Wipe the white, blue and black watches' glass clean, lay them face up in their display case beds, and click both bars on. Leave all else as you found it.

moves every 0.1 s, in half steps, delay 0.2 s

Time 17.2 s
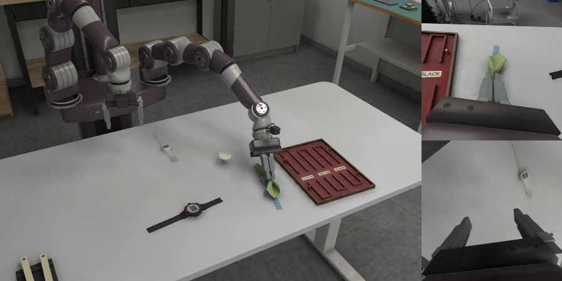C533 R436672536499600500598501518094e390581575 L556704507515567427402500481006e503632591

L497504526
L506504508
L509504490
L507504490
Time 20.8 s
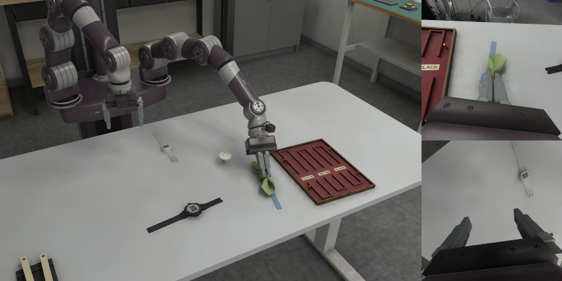C533 R436672536499600501598501518094e390581575 L553704511515566427402500481006e502627593

L495502480
L490502495
L487502513
L491502526
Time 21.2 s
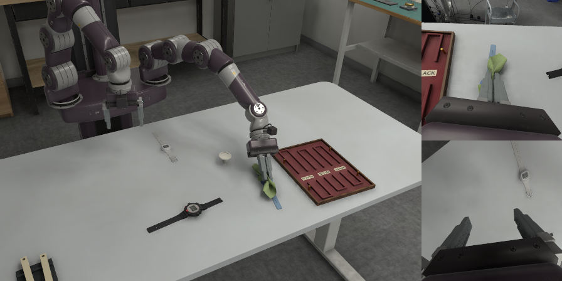C533 R436672536499600500598501518094e390581575 L553704507514567427402500481006e502630591

L497502526
L504502508
L509502488
L503502478
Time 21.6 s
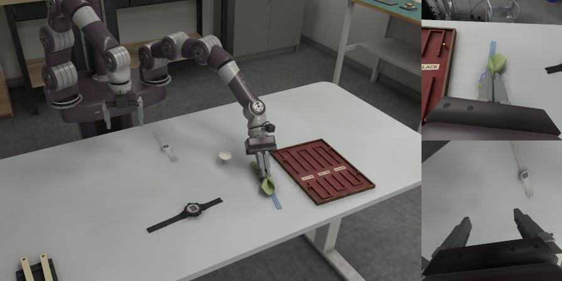C533 R435672536499600500598501518094e390581575 L553704511515566427402500481006e502628593

L495502478
L490502495
L487502513
L491502524
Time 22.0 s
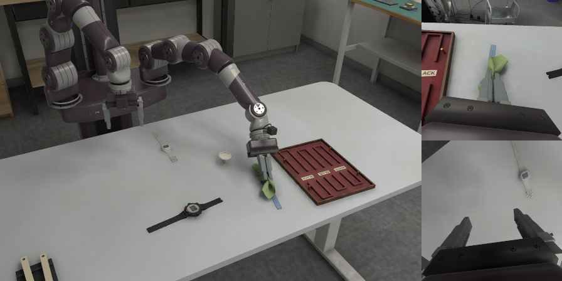C533 R436672536499600501598501518094e390581575 L553704507514567427402500481006e502630591

L497502526
L506502508
L509496490
L500470494
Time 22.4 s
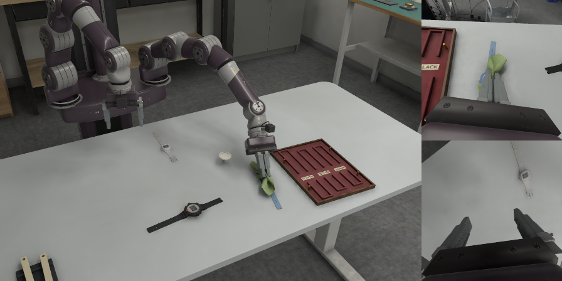C533 R435672536499600501598501518094e390581575 L553704511515566427402500481006e502627593

L486440505
L463436522
L444454535
L436466541
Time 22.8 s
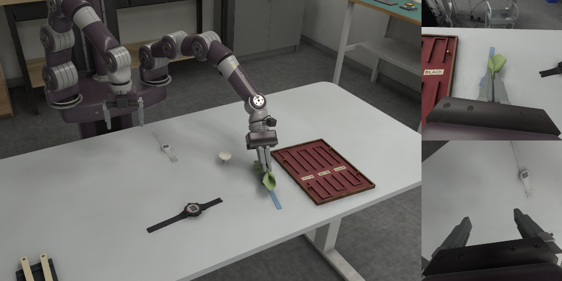C533 R436672536499600501598501518094e390581575 L552696510515567427402500481006e501623593

L438472539
L461484526
L484496509
hold
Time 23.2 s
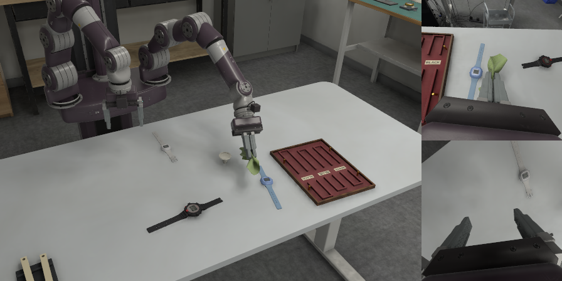C533 R436672536499600501598501518094e390581575 L539689518515566427402501480006e493609599

hold
hold
hold
hold
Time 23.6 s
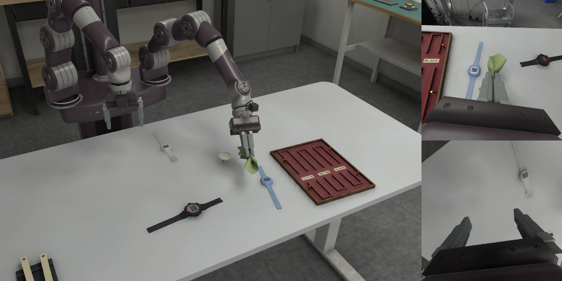C533 R436672536499600501598501518094e390581575 L539689519514567427402500481006e492607599

hold
hold
hold
hold
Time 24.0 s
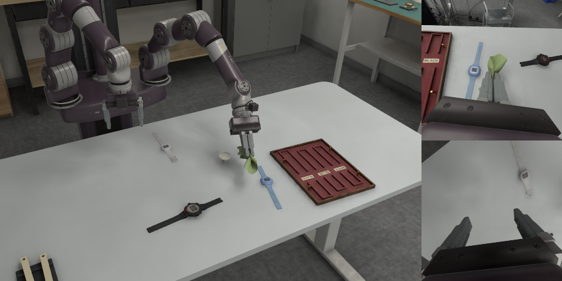C533 R436672536499600501598501518094e390581575 L539689519514567427402500481006e492607599

hold
hold
hold
hold
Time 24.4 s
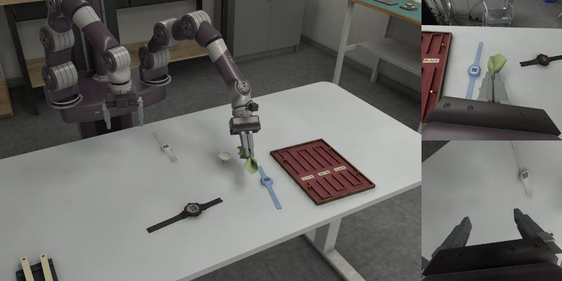C533 R436672536499600501598501518094e390581575 L539689519514567427402500481006e492607599

hold
hold
hold
hold
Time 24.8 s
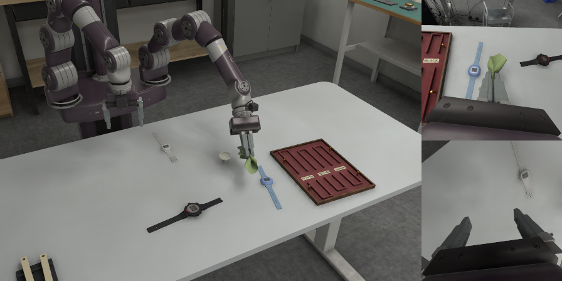C533 R436672536499600501598501518094e390581575 L539689519514567427402500481006e492607599

hold
hold
hold
hold
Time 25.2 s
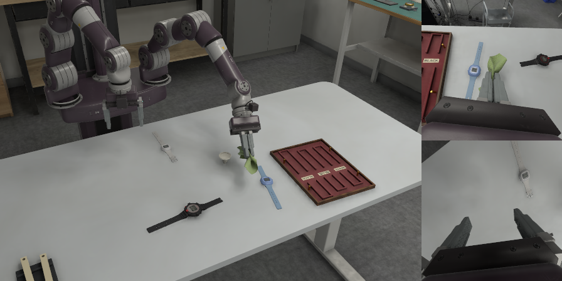C533 R436672536499600501598501518094e390581575 L539689519514567427402500481006e492607599

hold
hold
hold
hold
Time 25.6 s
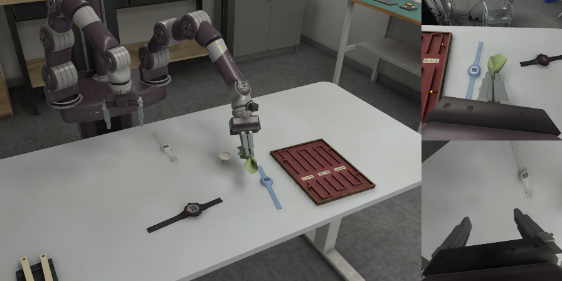C533 R436672536499600501598501518094e390581575 L539689519514567427402500481006e492607599

hold
hold
hold
hold
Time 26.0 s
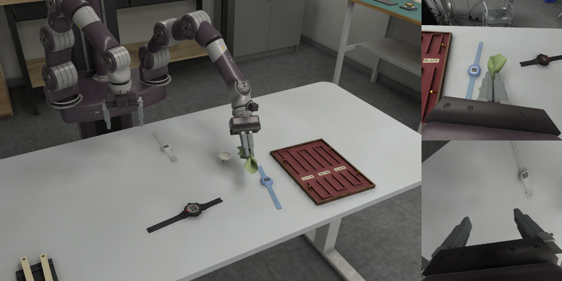C533 R436672536499600501598501518094e390581575 L539689519514567427402500481006e492607599

hold
hold
L490454497500502500500
L477418489500504500500
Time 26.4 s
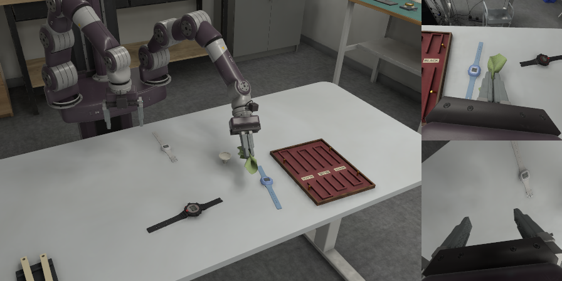C533 R436672536499600501598501518094e390581575 L539689519514567427402500481006e492607599

L447430473500510500500
L420464460500516500500
L406484451498520500500
L405494449498522502500
